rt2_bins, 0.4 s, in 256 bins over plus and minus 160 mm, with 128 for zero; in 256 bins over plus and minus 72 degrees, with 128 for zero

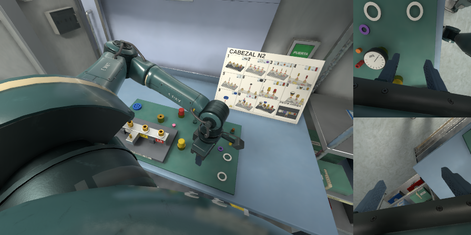R 358 -214 330, 0 0 -100, 0 100 0, 110. L 339 195 84, -1 1 -100, -99 -14 1, 49. Base. Head 47 46. Camera 84 59 563, 47 51 -72, 73 -68 0

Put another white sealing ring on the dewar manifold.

0 128 128 128 128 128 128 0 144 75 110 128 128 128 142 128 128 128 128 128
